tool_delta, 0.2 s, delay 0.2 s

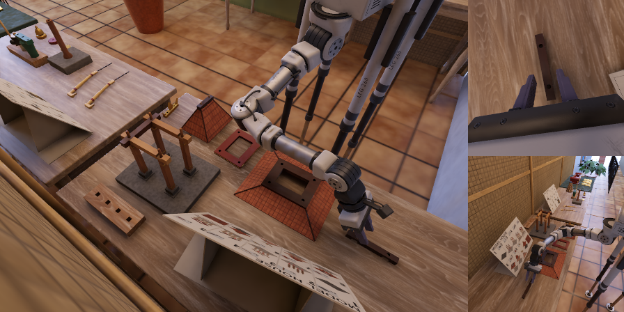R 373 715 291, 47 81 -33, -58 0 -81, 36. Base. Camera 776, 0 78 62, 100 0 0

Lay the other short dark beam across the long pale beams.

R501498533499501499500 B500500500
